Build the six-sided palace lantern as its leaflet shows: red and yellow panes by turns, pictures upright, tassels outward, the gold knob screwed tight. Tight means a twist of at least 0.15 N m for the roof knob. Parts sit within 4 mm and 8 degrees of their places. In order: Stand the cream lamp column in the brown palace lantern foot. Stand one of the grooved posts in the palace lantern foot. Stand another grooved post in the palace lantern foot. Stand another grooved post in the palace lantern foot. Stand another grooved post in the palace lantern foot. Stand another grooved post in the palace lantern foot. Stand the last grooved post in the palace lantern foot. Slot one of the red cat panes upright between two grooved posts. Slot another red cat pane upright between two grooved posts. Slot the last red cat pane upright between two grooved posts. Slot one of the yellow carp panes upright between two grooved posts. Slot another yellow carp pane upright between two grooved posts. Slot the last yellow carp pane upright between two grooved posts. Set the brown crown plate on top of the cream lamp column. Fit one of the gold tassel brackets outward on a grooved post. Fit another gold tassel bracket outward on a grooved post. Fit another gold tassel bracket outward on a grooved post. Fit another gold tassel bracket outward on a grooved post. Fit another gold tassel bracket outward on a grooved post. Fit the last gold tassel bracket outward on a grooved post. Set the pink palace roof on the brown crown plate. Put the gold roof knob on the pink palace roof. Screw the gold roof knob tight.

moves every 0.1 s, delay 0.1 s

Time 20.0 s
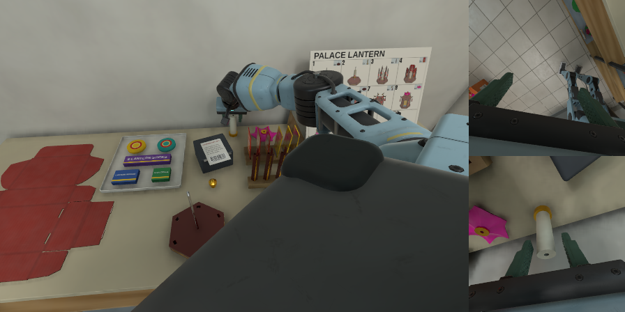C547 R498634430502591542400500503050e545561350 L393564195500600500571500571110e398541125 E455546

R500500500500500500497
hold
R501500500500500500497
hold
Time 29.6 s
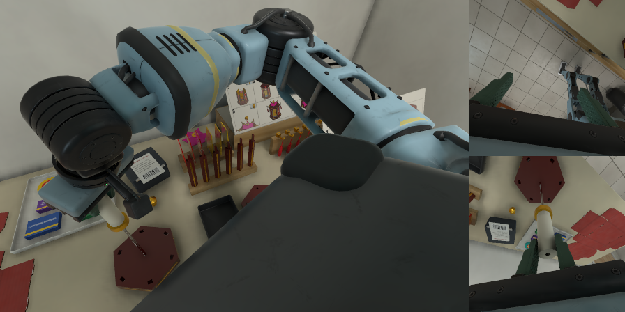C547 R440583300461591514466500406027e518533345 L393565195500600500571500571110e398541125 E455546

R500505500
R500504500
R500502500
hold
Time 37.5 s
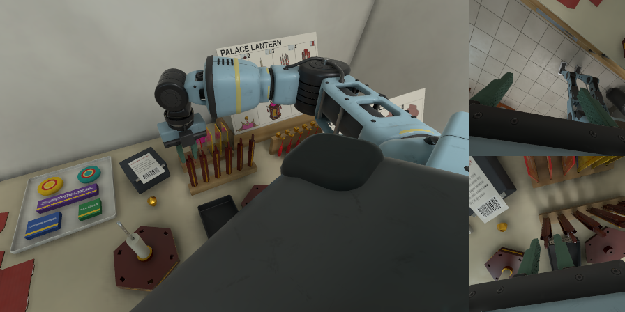C547 R467613355499600500590500544024e545555351 L393565195500600500571500571110e398541125 E455546

hold
hold
hold
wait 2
R500494500e500494501
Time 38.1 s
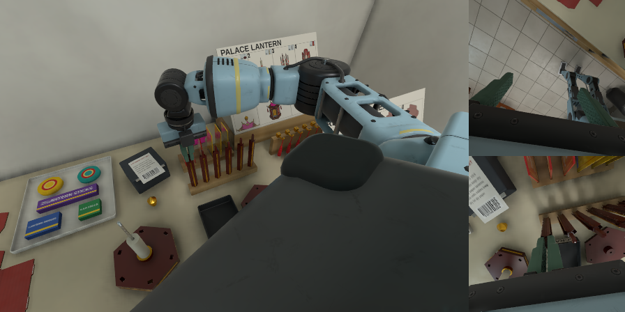C547 R467613355499600500590500544005e545555351 L393565195500600500571500571110e398541125 E455546

R500486500
R500478500
R498474498500501500500
R490471494500504500500
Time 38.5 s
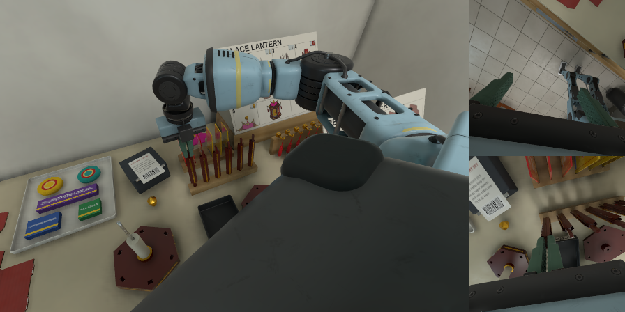C547 R467608355499600500590500544005e545552351 L393565195500600500571500571110e398541125 E455546

R481473488500508500500
R468483481500512500500
R458494474500516500500e458495492
R455500468500519500500e454497489
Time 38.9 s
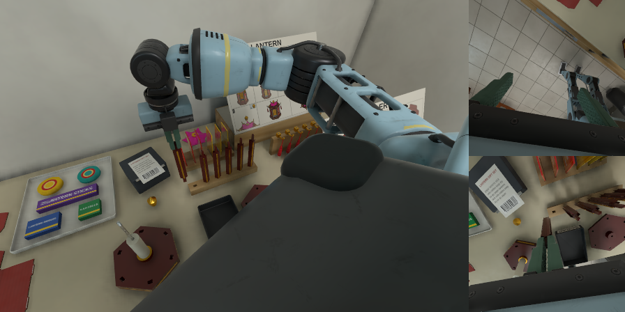C547 R459597350499600500594501533005e536548351 L393565195500600500571500571110e398541125 E455546

R456501463500520500500e455499486
R461503458500521500500
R466501454501522501500
R473502449501522501500
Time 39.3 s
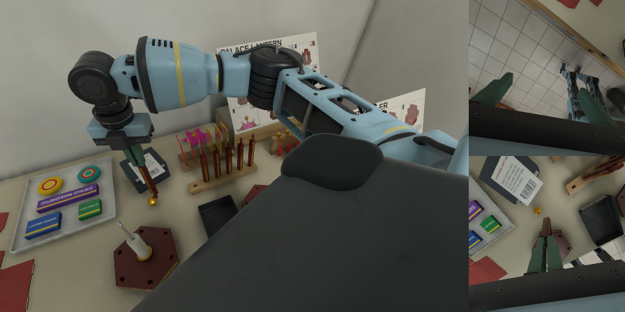C547 R440597334500600500600500503005e516547344 L393565195500600500571500571110e398541125 E455546

R480502445500522501500
R488503443500522500500e475501484
R494502443500521500500e478500485
R499501445500519500500e481502486
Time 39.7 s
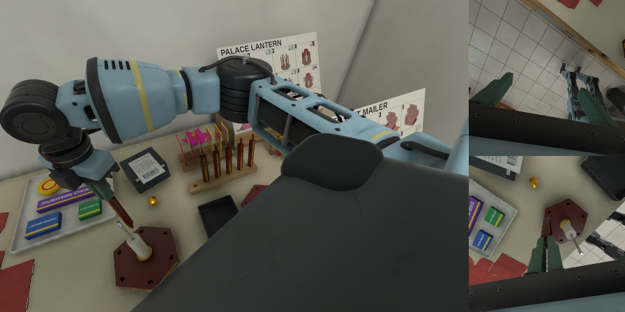C547 R431599310500600501595501469005e503549337 L393565195500600500571500571110e398541125 E455546

R503503449500517500500e483503486
R503506461500513500500
R502509473499509500500
R501512486499505500500
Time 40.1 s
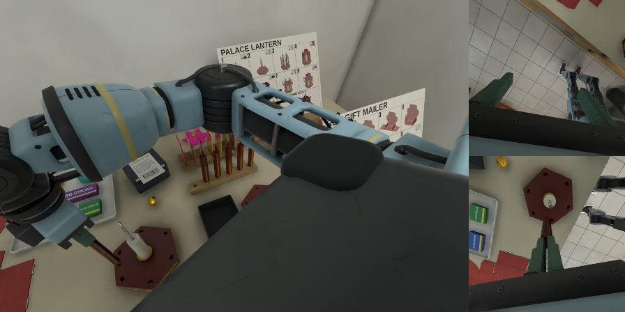C547 R431600288500600501585501447005e495550331 L393565195500600500571500571110e398541125 E455546

R500512496
R500508499
hold
hold
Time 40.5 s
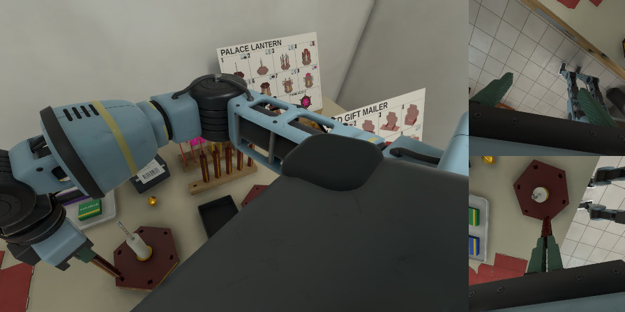C547 R431605285500600500582501443005e494553329 L393565195500600500571500571110e398541125 E455546

hold
R500501501
R501503500
R501505500
R501506500
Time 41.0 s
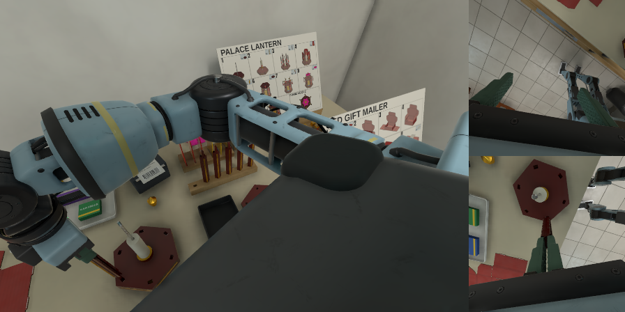C547 R431605285500600501582501443005e494553329 L393565195500600500571500571110e398541125 E455546

R500506500
R500505500
R500505500
R500505500
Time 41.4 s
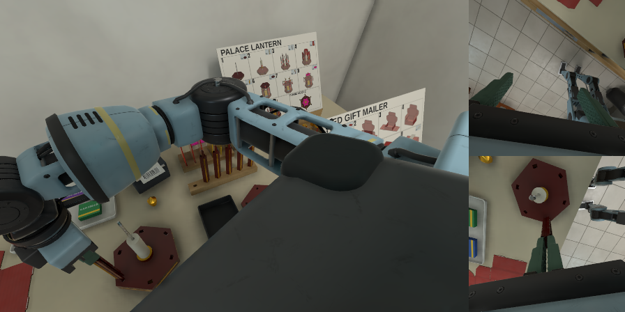C547 R432608285500600501582501443005e494555329 L393565195500600500571500571110e398541125 E455546

R500506500
R500506500
R500505500
R500505500
